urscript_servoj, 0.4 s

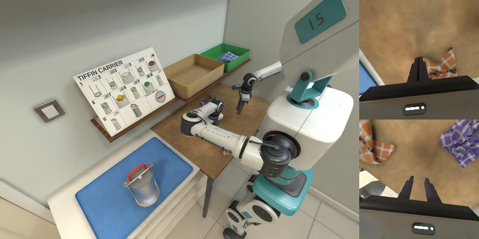R joints 105 62 -123 118 -94 66 19, 404 -283 103, 6 4 -100, 58 -82 0, 38. L joints 87 11 -108 91 -96 71 68, 437 7 59, 5 0 -100, -23 -97 -1, 3. Torso joints 389. Base. Camera 30 641 900, 54 -49 -69, -70 -71 -5
servoj([1.8396, 1.0865, -2.1419, 2.0510, -1.6391, 1.1530, 0.3315]) # right
rq_move(179) # right
servoj([1.5262, 0.1986, -1.8848, 1.5840, -1.6697, 1.2400, 1.1883]) # left
rq_move(250) # left
set_torso([0.389])
set_base([0.000, 0.000, 0.0000])

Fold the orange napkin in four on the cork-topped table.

servoj([1.8394, 1.0857, -2.1420, 2.0513, -1.6398, 1.1533, 0.3328]) # right
servoj([1.5558, 0.2972, -1.8936, 1.6894, -1.7013, 1.2518, 1.3719]) # left
rq_move(249) # left
